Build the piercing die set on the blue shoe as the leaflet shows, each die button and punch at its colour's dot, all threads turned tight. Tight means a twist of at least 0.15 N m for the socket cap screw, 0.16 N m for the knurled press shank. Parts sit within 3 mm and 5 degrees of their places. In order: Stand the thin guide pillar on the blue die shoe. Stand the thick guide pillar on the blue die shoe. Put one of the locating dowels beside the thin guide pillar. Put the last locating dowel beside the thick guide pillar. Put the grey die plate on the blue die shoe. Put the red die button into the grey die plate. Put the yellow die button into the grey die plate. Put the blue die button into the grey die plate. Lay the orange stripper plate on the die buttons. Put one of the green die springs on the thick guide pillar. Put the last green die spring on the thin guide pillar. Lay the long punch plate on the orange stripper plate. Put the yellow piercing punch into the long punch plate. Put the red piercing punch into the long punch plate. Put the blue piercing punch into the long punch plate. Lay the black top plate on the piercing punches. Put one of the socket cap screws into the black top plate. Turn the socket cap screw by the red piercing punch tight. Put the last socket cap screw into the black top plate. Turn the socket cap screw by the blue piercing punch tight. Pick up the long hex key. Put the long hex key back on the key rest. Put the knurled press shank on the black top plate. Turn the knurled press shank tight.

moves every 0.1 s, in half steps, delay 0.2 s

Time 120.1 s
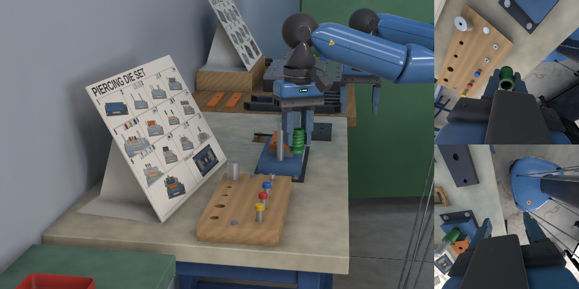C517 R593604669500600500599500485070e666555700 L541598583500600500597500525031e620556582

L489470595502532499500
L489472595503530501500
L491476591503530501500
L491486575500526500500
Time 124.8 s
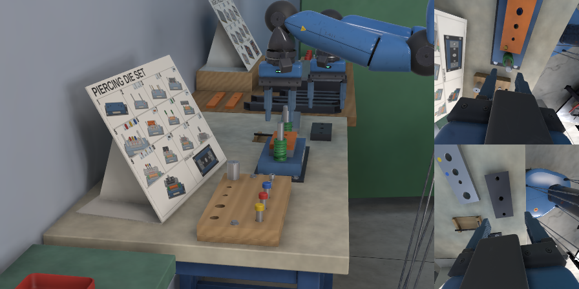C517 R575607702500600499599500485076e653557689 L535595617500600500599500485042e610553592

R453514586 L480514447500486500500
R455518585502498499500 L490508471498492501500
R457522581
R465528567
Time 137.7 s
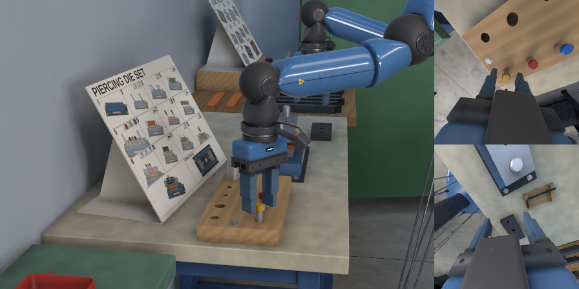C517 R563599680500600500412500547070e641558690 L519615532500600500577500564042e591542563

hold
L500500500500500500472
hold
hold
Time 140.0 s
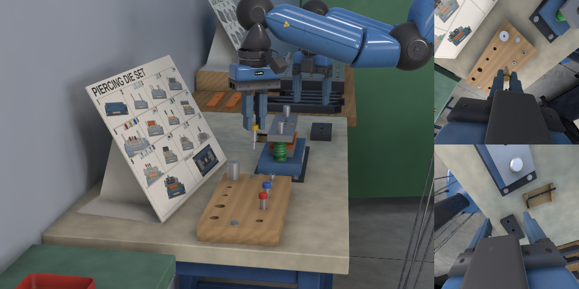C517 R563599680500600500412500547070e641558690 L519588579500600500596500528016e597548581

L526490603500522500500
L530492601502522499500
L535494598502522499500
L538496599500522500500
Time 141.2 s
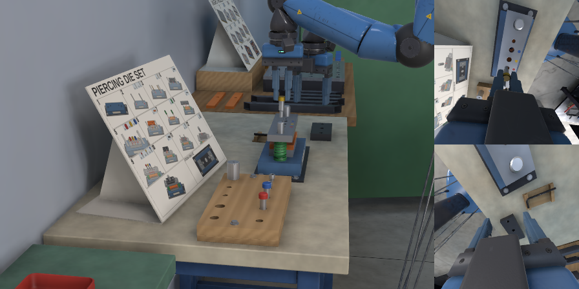C517 R563599680500600500412500547070e641558690 L540588640500600499599500484016e606550601

hold
hold
L500498500
hold
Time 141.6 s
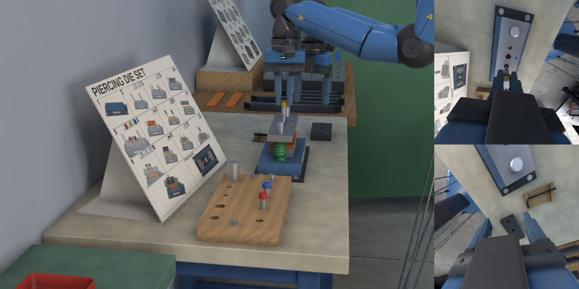C517 R563599680500600500412500547070e641558690 L541591642501600500598499482016e607550602

hold
L500502500
L500506500498500501500
L500508500
L500508500
L500510500
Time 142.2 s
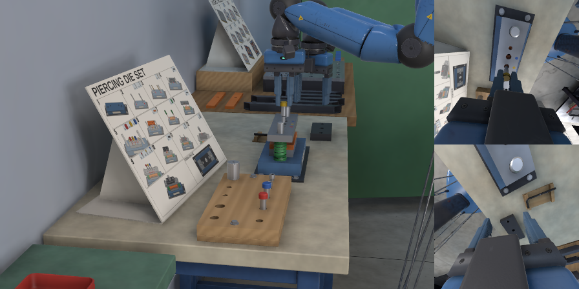C517 R563599680500600500412500547070e641558690 L541592642500600499598499482016e607550602

L500510500
L500508500
L500508500
L500510500
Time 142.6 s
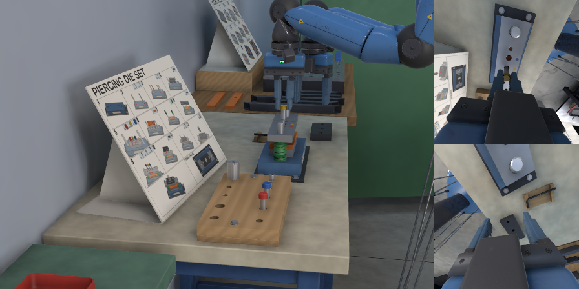C517 R563599680500600500412500547070e641558690 L541594642500600499598499482016e608550602

L502510499
L502508499
L500508500
L500506500
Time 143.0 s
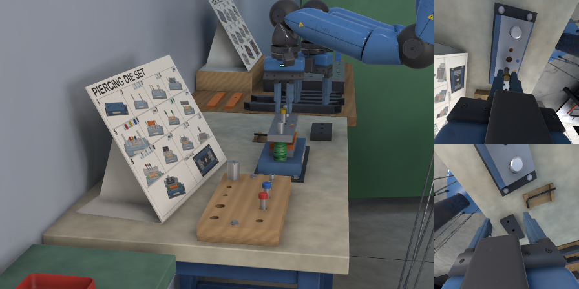C517 R563599680500600500412500547070e641558690 L541597642500600499598499482016e608550602

L499504498
hold
hold
hold
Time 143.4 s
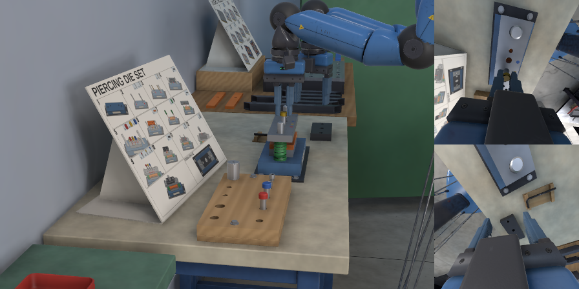C517 R563599680500600500412500547070e641558690 L541598642500600499598500482016e608551601

hold
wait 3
L500510500
L502522499
L502524499
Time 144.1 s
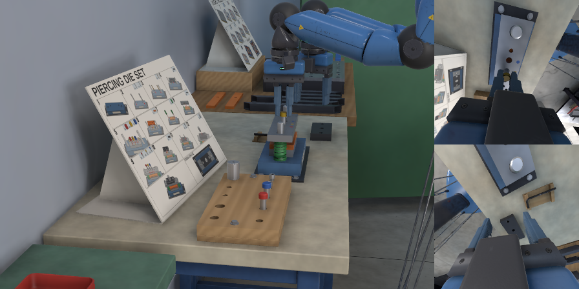C517 R563599680500600500412500547070e641558690 L541598642500600499598499482016e608551601

L502518499500500500511
L500508500
L500502500
hold
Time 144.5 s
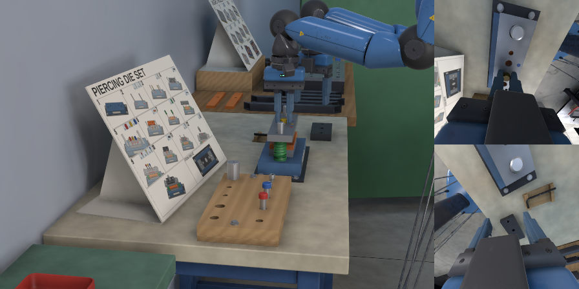C517 R563599680500600500412500547070e641558690 L541603642500600499598499482016e609551601

hold
hold
hold
L500480496
L499462491500498500500
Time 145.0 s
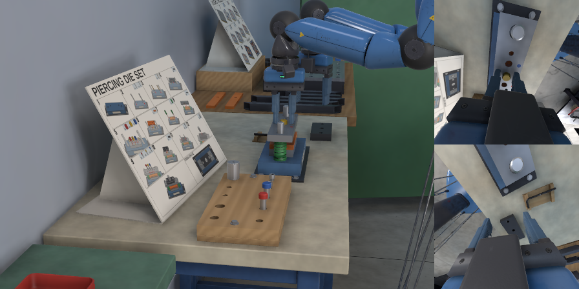C517 R563599680500600500412500547070e641558690 L541603642500600499598500482027e609551601

L496460477500494500500
L491470457500490500513
L485480432500482500500
L481486413500476500500
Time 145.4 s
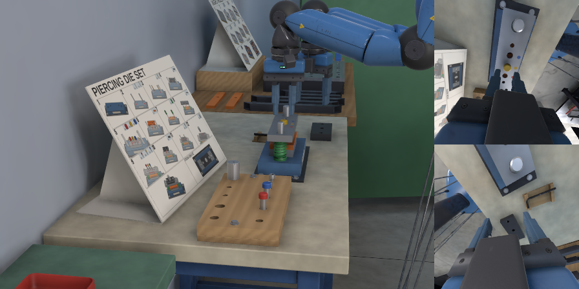C517 R563599680500600500412500547070e641558690 L540596638500600499599500485027e608551600

L479494401500474500500
L479500394500474500500
L479504394500474500500
L478504397500472500500
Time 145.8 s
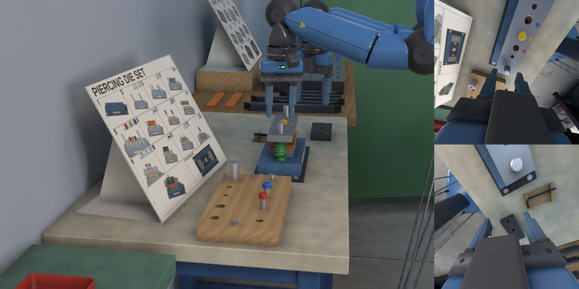C517 R563599680500600500412500547070e641558690 L536594619500600500600500503040e609552594

L477506395498472501500
L479508394497472499500
L479510394497472499500
L477510395498472501500
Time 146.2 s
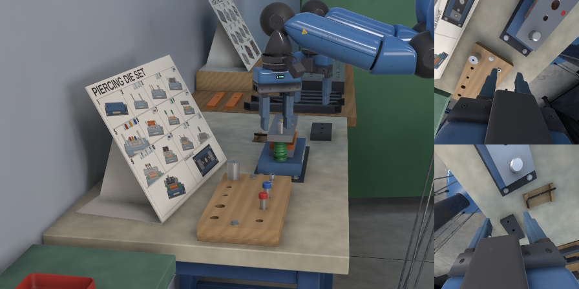C517 R563599680500600500412500547070e641558690 L531595595500600500597500524040e609553587

L477512395498472501500
L478516397500474500500
L477518398500474500500
L479522401498474501500
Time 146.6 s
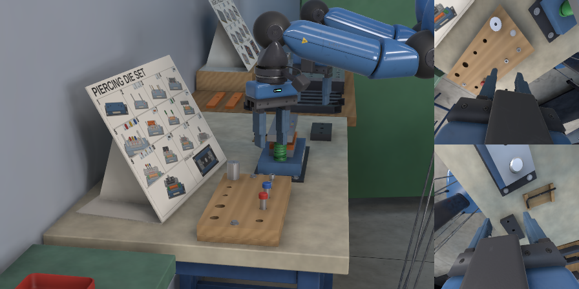C517 R563599680500600500412500547070e641558690 L527598572501600500590499544040e606552580

L481528413498476501500
L485534432498482501500
L491538457498488501500
L496538477499494503500
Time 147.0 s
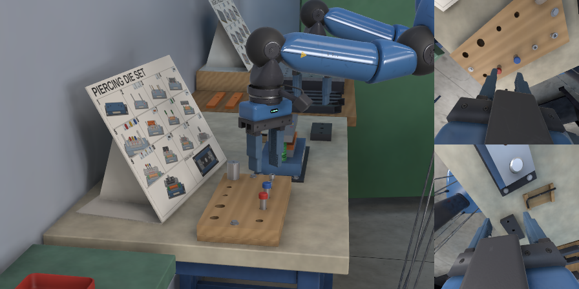C517 R563599680500600500412500547070e641558690 L523604551501600500580499560040e600549573

L499524491
L499506498498498501500
hold
L501500502500500500500
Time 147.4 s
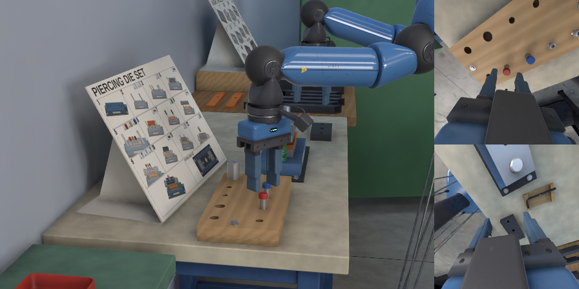C517 R563599680500600500412500547070e641558690 L522610546500600500577500563040e598547570

hold
hold
hold
L500510500
L503520501
